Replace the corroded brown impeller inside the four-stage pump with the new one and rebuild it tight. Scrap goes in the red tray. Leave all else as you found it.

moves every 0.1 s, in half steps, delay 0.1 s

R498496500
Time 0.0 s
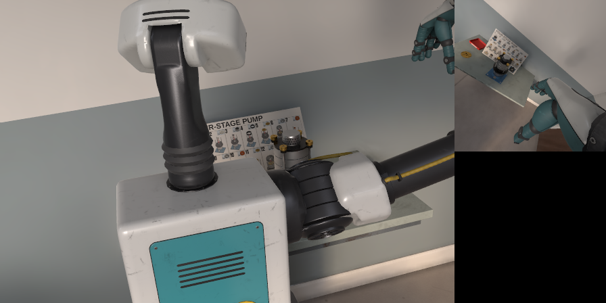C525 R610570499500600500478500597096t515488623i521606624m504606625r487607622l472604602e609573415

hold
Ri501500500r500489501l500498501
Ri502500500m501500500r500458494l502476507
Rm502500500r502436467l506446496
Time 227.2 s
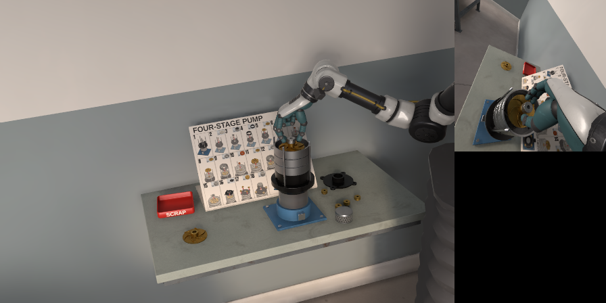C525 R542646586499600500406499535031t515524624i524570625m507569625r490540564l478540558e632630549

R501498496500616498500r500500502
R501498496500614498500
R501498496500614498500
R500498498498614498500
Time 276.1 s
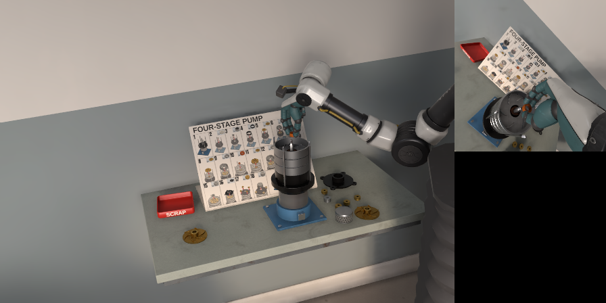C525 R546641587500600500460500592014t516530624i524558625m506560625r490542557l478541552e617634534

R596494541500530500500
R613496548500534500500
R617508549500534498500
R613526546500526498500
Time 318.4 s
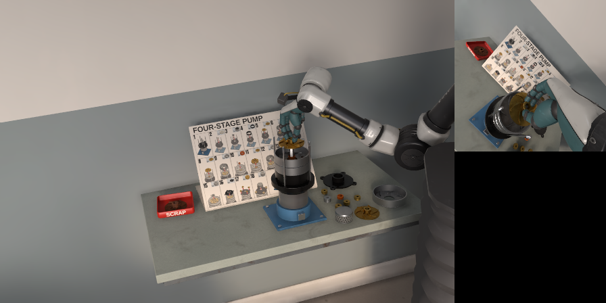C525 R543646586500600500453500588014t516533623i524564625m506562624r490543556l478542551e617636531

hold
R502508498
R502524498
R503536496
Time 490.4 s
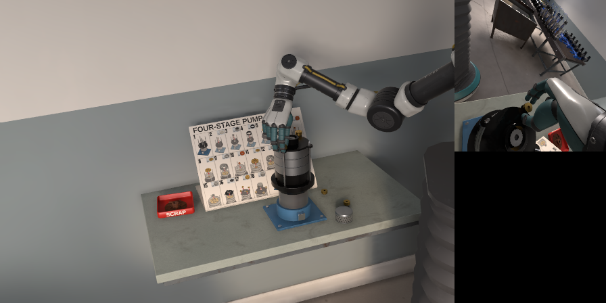C525 R535646573501600500456500410028t515525624i524568625m506568625r490540566l478539559e605616552

hold
R502498498500500500500t500504500i499495500m500495500
hold
Rt500504500i500495500m500495500
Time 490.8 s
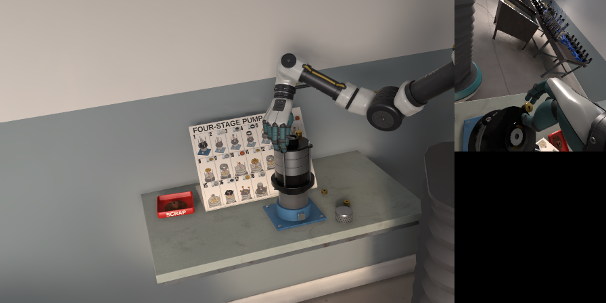C525 R535646573500600500456500410024t515527624i524566625m506566625r490540566l478539559e605615553

R501496496500502500500t500504500i500495500m500495500
R501496496500508500500t500504500
R503496496502522500500t500504500
R502496498502556500500t501505499i500498499m500498499
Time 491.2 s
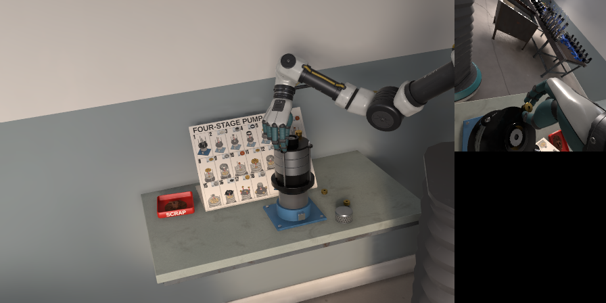C525 R535646573501600500453500412016t515530625i524561626m506561626r490540566l478539559e607617553

R502498498502588500500t502514495i499493497m499494497r500500497l501501498
R502498498500608502500t503523492i498489496m499490495
R503496496500612502500t503522491i498488495m499489494r500500497l501501497
R501496496500612502500t503523492i497487496m500488495r500500497
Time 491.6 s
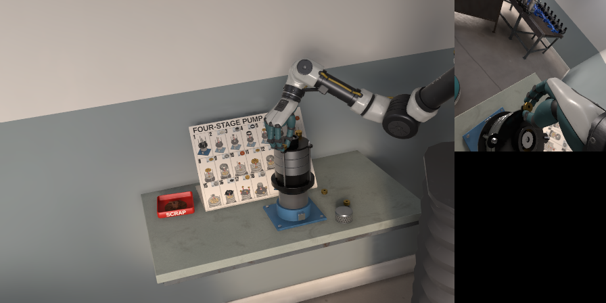C525 R535646573500600500412500453012t515533624i524561625m506560625r490540564l479540557e622626551

R499496496500612500500r500500497l500500498
R499496496500616500500i497486496r500500497l500500498
R498496498500616500500r500500497l500500498
R500496498500616498500t502520493i498488496m499490496l500501498
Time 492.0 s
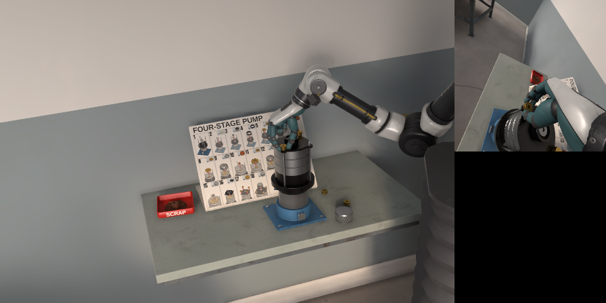C525 R535646573500600499404500527012t515533624i524560626m506560625r490540560l479540555e621635535

R500496498500614498500t502517494i498491497m500492497r500501497l500501498
R500496498500614498500t501514495i498492497m500494497l500501498
R500496498502614498500t501512496i499493497m500495497l500501498
R500496498501612496500t501511497i499494498m500496498r499501499
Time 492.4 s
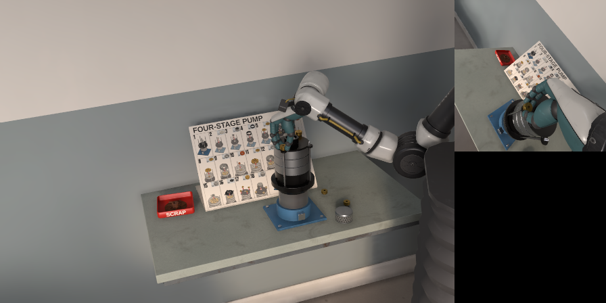C525 R535646573499600499450500586013t515532624i524560626m506559625r490541557l478541552e608635518

R501496496500614498500t501513496i499493498m500495498
R502496498500614498500t502519494i498491497m500492497r500501499
R502496498502606498500t502520493i498490496r500501499
R502494498502572498500t503519493
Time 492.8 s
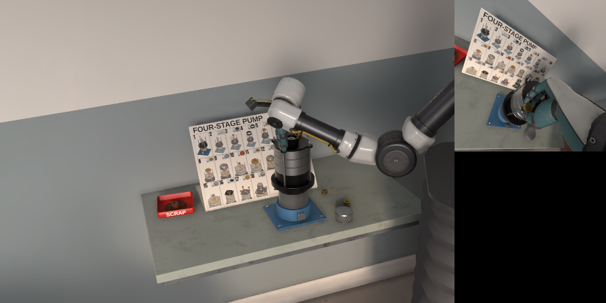C525 R535646573500600499523501597013t515532624i524560625m506560625r490542556l478542551e594627515

R502494498502532500500t503518494r500501499
hold
hold
hold
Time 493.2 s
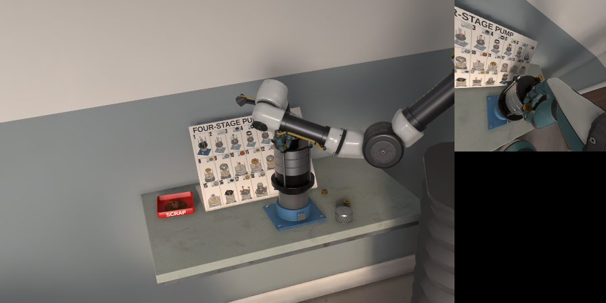C525 R535646573500600500544500590012t515532624i525559625m506559625r490543556l478542551e591624516

hold
Rt501509497i499496498m500496498
Rt499500500i500500501m500499500
R502496498500496500500t500498500i500502500m500502500
R501496496500484500500t500496500i500504500m500504500
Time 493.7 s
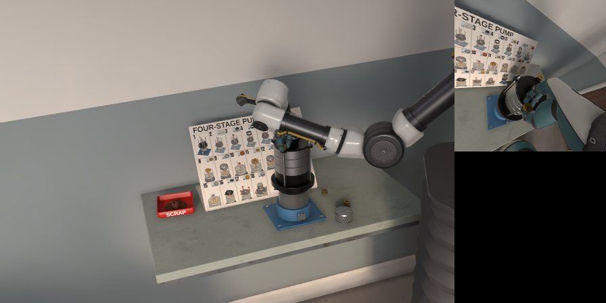C525 R535646573500600500543500590015t515530624i525561626m506560625r490543556l478542551e592624516

R501498496500450500500t500495500i500507500m500508500r500499502l500499501
R501498496500412500500t500495500i499507500m500508500r500497503l501497503
R502498498500392500500t500498500i499504500m500508500r500498506l500499504
R502498500500386500500m500508501r500499504l500499503
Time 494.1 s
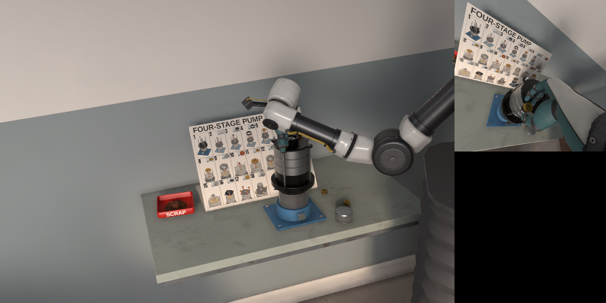C525 R535646573500600500496500600027t515525624i524568625m506567625r490540559l479539554e600632515

R502498498500386500500m500504501r500500503l500500502
R500496498500384500500m500499500r500500502l500500503
R501496496500384502500m500497500r500500502
R501496496500386502500r500500502l500500503
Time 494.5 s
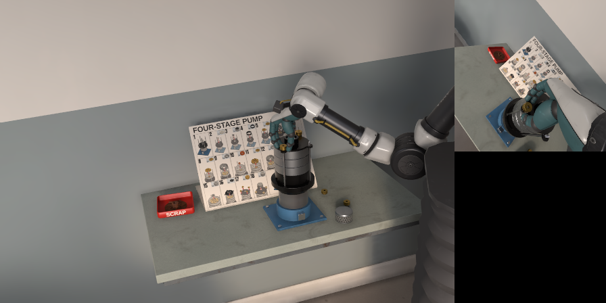C525 R535646573501600500427500569028t515525624i524568625m506569625r490540563l478540557e614637525

R501496494500384502500r500500502
R501496496498386500500r500500502
R501496496498384500500r500500502l501500501
R500496498498384500500
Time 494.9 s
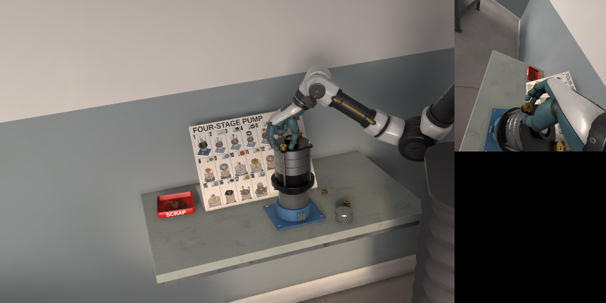C525 R535646573501600501400501498027t515525624i524568625m506568625r490540565l478540559e623631544

R500496498498386502500
R500496498496386499500
R501496496498386500500
R499494496498390500500
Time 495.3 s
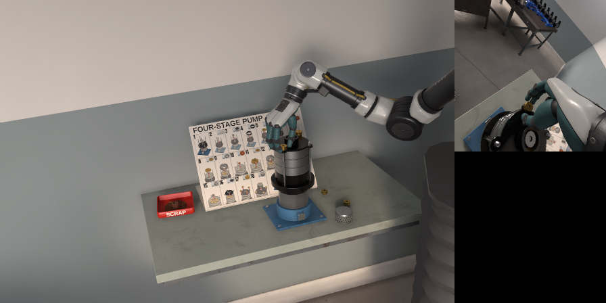C525 R535646573501600501429501429027t515525624i524568625m506568625r490540566l479540559e614621553

R501494496498426502500
hold
hold
hold
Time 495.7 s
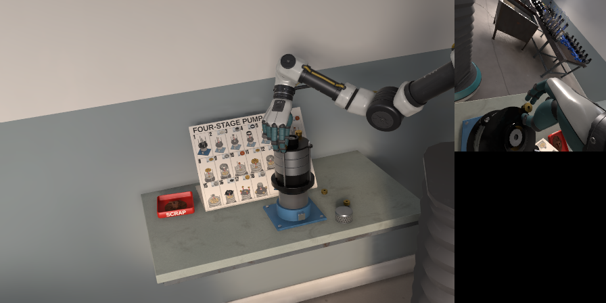C525 R535646573500600500456500410027t515525624i524568625m506568625r490540566l479540559e606616553

hold
R500496498500498500500t500505500i500496500m500495500
R499496496
R499496496502500500500i500496500m500495500
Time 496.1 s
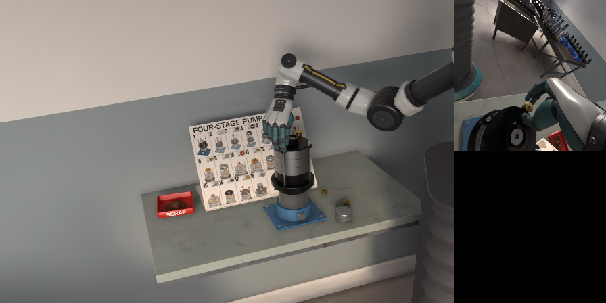C525 R535646573500600499456499410021t515529624i524565625m506564625r490540566l479540559e605615553

R501496496502504500500t500504500i500495500m500495500
R503496496500510500500t500504500
R502496498500520500500t500502500i500499500m500499500
R502498498500554500500t501510497i499497499m500496498r500500499l500500499
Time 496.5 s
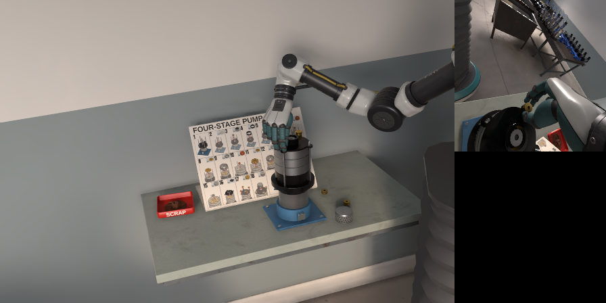C525 R535646573500600500451500413016t514530625i524562626m506561626r490540566l479540559e607617553

R502498498500588500500t502518494i498493497m499492496r500500497l500500497
R503498496500608500500t503522491i498490496m499490495
R503496496500614500500t504522491i498489496m499490495r500500497
R501496494502614500500t504523492i498487496m500488495r500500497l501501498
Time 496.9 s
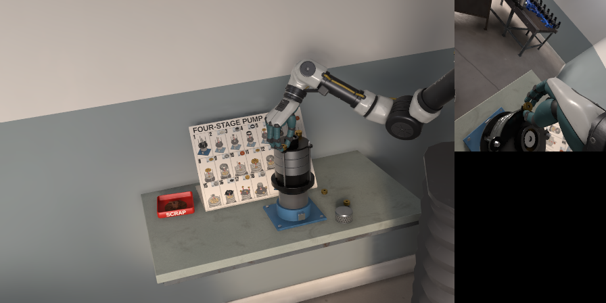C525 R535646573501600500408500461012t514533623i523562625m506560625r490540563l479540557e622626551

R499496494502614500500t504522492l501501498
R499496496502614500500r500500497l501501498
R501496496500614500500r500500497l500500498
R501496496500616500500
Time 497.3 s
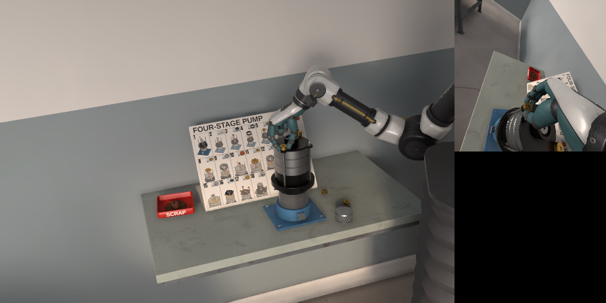C525 R535646573500600499407500536012t514533624i523561625m506560625r491540559l479541554e621635535

R501496496502614498500t504521492i499489496m499490495r500501498l500500498
R501496496502614498500t504520493l500501498
R499496496500614498500m499491496r499501498
R498496498500614498500t504519493i498490496r499501499
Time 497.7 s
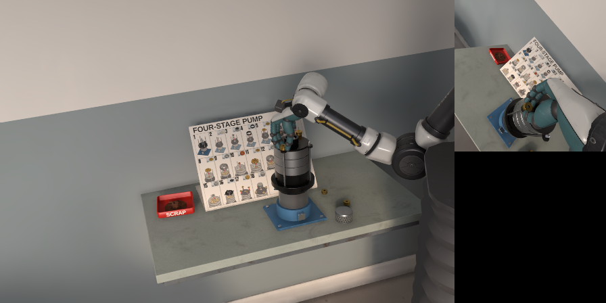C525 R535646573499600499457500590012t514533624i524561625m506559625r490541557l479541552e608636518

R500496498501614496500r499501499
R500496498501614496500
R500494498500608498500t505522492i498490496m500491496r500502499
R500494498502574498500t505524491i498489496m500491496
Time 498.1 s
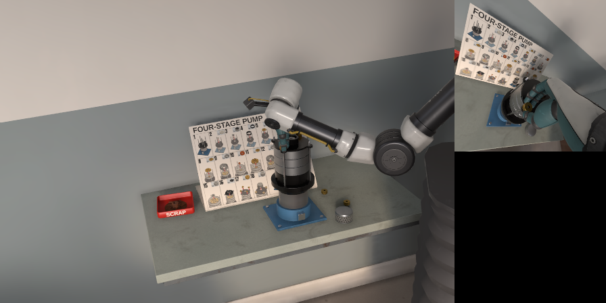C525 R535646573499600499531501595012t514532624i524560625m506559625r490542556l478542551e594627515

Rm500490496l500500499
hold
hold
R500494498500502500500t503519494i499491498m499493497
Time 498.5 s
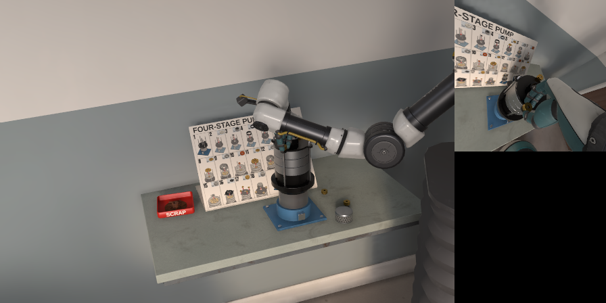C525 R535646573500600500544500590012t515532624i523560625m506558625r490543556l478542551e592625516

Rt501507498i500497499m500498499
R500496498498496498500t500499500i500501500m500501500
R500496498498482498500t500497500i500503500m500503500
R500496498500448500500t500495500i499505500m500505500
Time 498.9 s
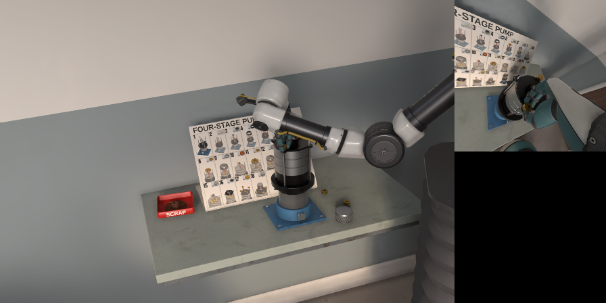C525 R535646573500600500541500591016t514530624i524562625m506560625r490543556l478541551e592625516

R501498496500412500500t501495500i500507500m500509500r500498503l501498502
R503498496500390500500i500504500r500499503l501498505
R502496498500386500500t501499500m501509501r500498507l500499504
R502496498500386500500r500499503l500499506
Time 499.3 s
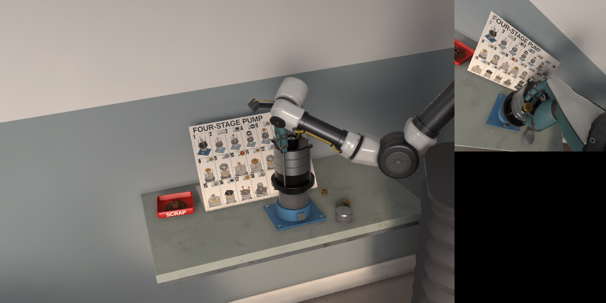C525 R535646573500600499477501597028t515525624i524568625m506569625r490542559l479540554e604634516

R500496498500386500500m501500500r500500502
R500496498500384502500m500498500r500498503l501500504
R501496496500386502500l501500502
R501496496500386502500r500499503
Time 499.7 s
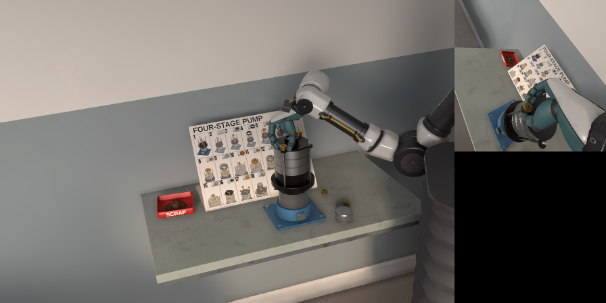C525 R535646573500600500416500554027t515526624i524567625m507569625r490540564l479539559e617637530

R501498496500384500500r500500502
R500496498498386500500
R502496498498386500500
R500496498498386500500r500501501
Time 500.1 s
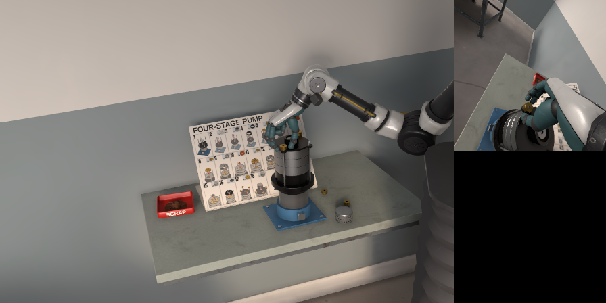C525 R535646573501600501402501479027t515526624i524567625m507568625r490540566l479539559e623629548

R500496498498386500500
R500496498498386500500
R500494498498394500500
R501494496498428502500
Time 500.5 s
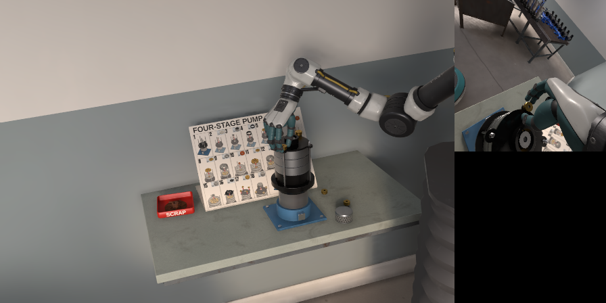C525 R535646573500600501444501417027t515526624i524567625m507568625r490540566l479539559e609618553

R501494494498468500500
R505496497500494500500
hold
hold
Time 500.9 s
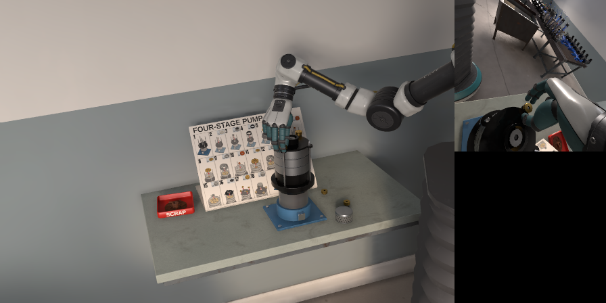C525 R535646573500600500456500410027t515526624i524567625m507568625r490540566l479539559e606616553

R500498498t500504500i500496500m500495500
R500498498500498500500
Rt500504500i500496500m500495500
R501496496502502500500t500504500i500496500m500495500
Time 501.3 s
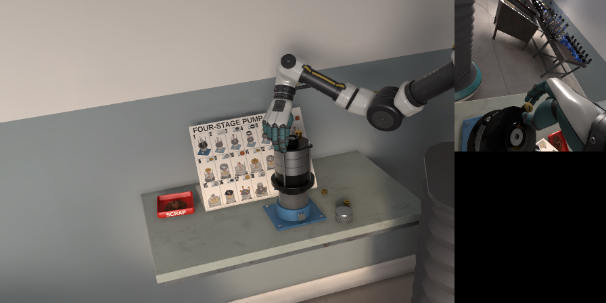C525 R535646573500600500456500410019t515529624i524564625m507564625r490540566l479539559e605615553

R501496496502510500500i500496500
R503496496500522500500t500501500i499500500m500499500
R502496498500554500500t501511497i499497499m499496498r500500498l500500499
R502498498500588500500t502520493i499493497m499492496r500500497l500500497
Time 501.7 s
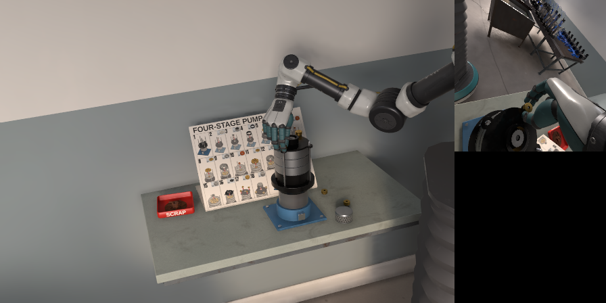C525 R535646573500600500442500419016t515530624i523562625m507561625r490540566l479539559e610618553

R503498496500608500500t503524491i499489496m499489495l501500497
R503496496500612500500r500500497
R501496496500614500500t503523492i498488496m500488495r500500497l501501497
R499496496500614500500t504522492
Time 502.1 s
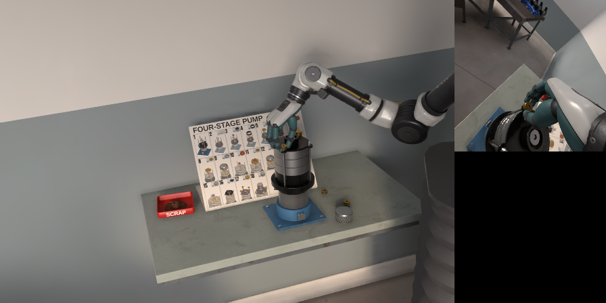C525 R535646573501600500402500479013t514533624i524561625m506561625r490540562l479539556e624629549

R499496496502614500500r500500497
R501496496502614500500t504523491r500500497l500500498
R501496496502614500500
R501496496500616498500t504523491r500501497l500500498
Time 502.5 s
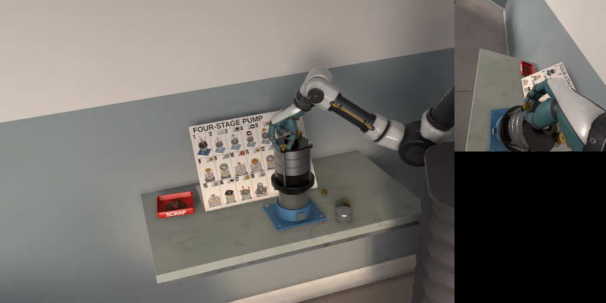C525 R535646573499600499415500553013t514533624i524561625m507560625r491540559l479540553e619637530

R499496496500616498500
R499496496500614498500
R499496496500612498500t504523491r499501499l500501499
R498496498501614496500
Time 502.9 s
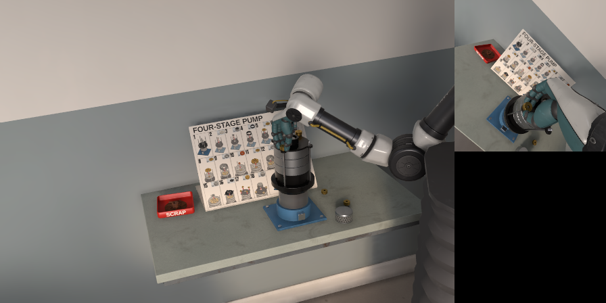C525 R535646573499600499475501597013t515533624i524561625m507560625r490541557l479540552e605634516

R498496498501614496500
R498494498500608498500r500501499l500501499
R500494498502572498500
R500494498500532498500
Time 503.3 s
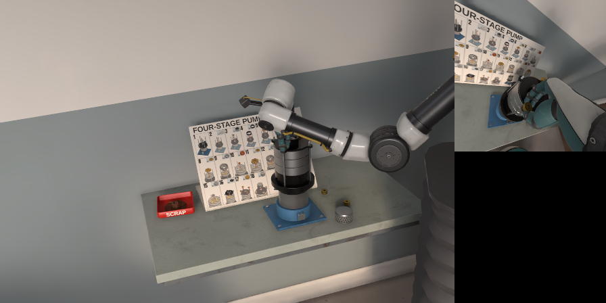C525 R535646573499600500541500591013t514532624i524560625m507559625r490542556l478541551e592625516

R500494498500508498500
hold
hold
Rt503512496i499494498m499495498
Rt499500500i500499500m500499500
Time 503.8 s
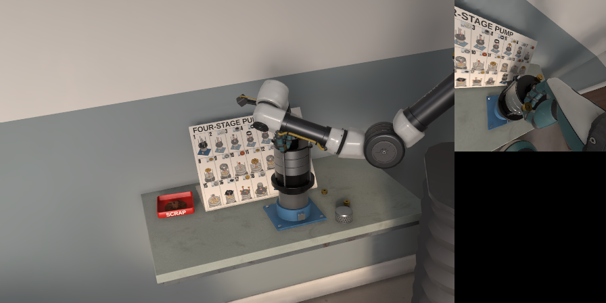C525 R535646573500600501544500590013t514532624i524560625m507560625r490542556l478542551e592625516

R500494498498496500500t500498500i500502500m500502500
R500496498498484500500t500496500i500504500m501504500
R500496498500448500500t501496500i500507500m500508500r500499502l500499501
R501496496500412500500t501496500i500505500m500508500r500497503l500498505
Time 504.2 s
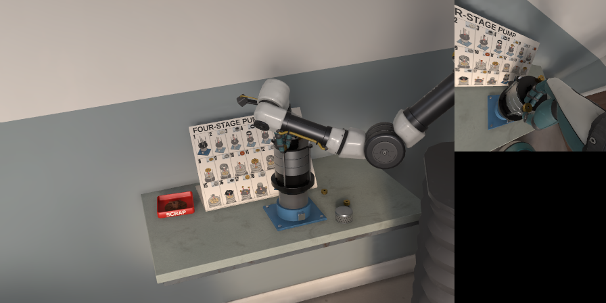C525 R535646573500600500532500595021t514528624i524564625m507563625r490542556l478541551e594626515

R503496496500390498500t501498500m499508500r500498506l500499504
R504498499500386500500m499507500r500499504l501498504
R502498498500386500500m500502500r500500503l501499504
R502496498500386500500m500498500r500500502l501499504
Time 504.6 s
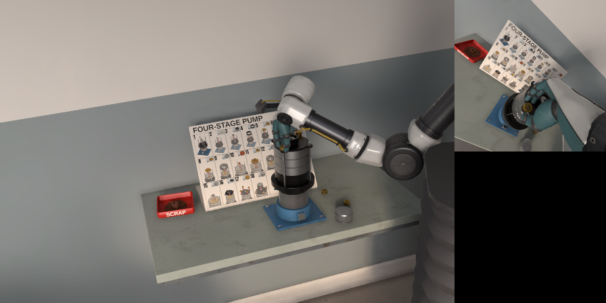C525 R535646573500600499459501591028t515526624i524567625m506571625r490540562l479539556e607635518

R501496496502384500500i500501501m500497501r500500502l500501503
R501496496500384502500r500500502l500500502
R501496496498384502500r500500502
R500496498498384500500r500500502
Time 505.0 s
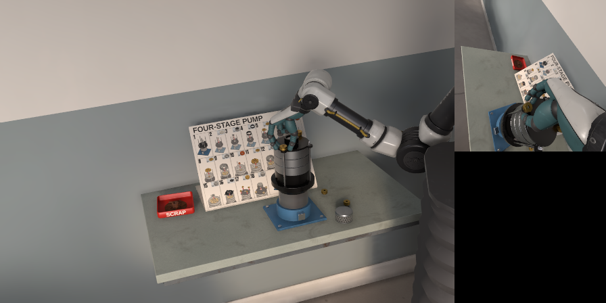C525 R535646573500600500407500536027t515525624i524568626m506568626r490540564l478539559e620636535

R501496496498386500500r500500502
R501498496498386500500
R500496498498386500500
R500496498498386500500
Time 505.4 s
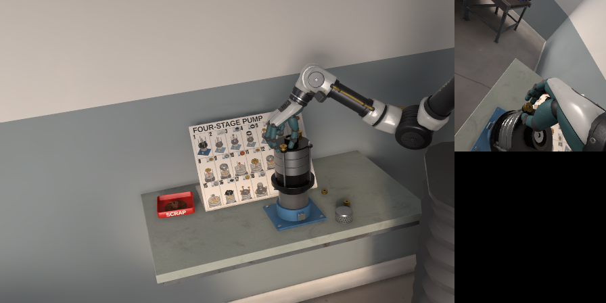C525 R535646573501600501408501461027t515525624i524568626m506568626r490540566l479539559e621626551

R500494498498386500500
R500496498498392502500
R501494496498428502500
hold
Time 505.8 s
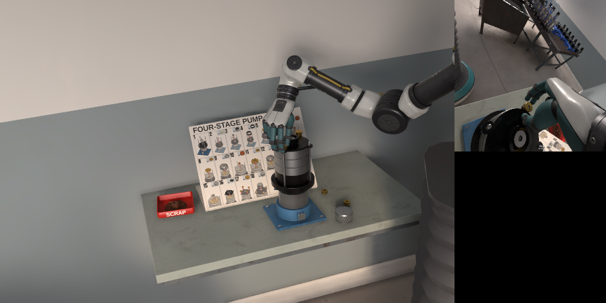C525 R535646573500600500453500412027t515525624i524568626m506568626r490540566l479539559e606616553

R505496497500494500500
R504496499
hold
hold
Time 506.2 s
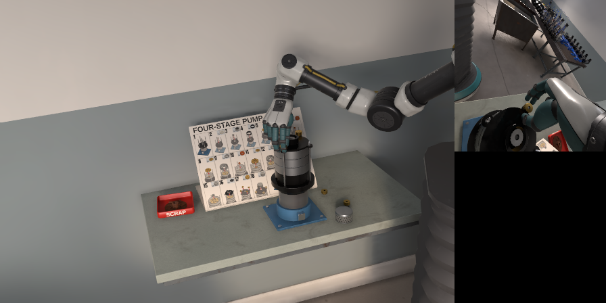C525 R535646573500600500456499410027t515525624i524568626m506568626r490540566l479539559e606616553

hold
hold
R498498498
hold
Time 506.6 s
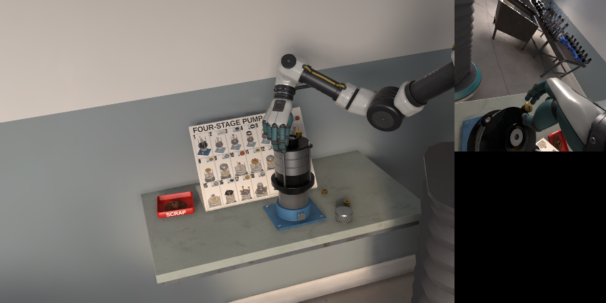C525 R535646573500600500455500410027t515525624i524568626m506568626r490540566l479539559e606616553

hold
hold
R501496496502498500500t500504501i500493500m500495500
hold
Rt500504500i500493499m500494499
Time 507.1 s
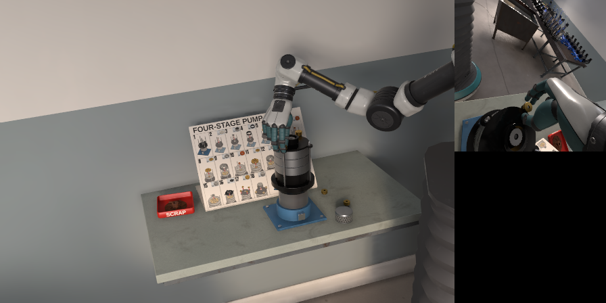C525 R534646573500600500456500410021t515528625i524563626m506564626r490540566l479539559e605616552

R502496498500502500500t500506500m500495500
R502496498500510500500t500507498i499496499m500497499
R503496496500522500500t501516495i498492497m500495497r500501498l500501498
R503496496500554500500t503524491i498487496m500491495r500500497l501500497
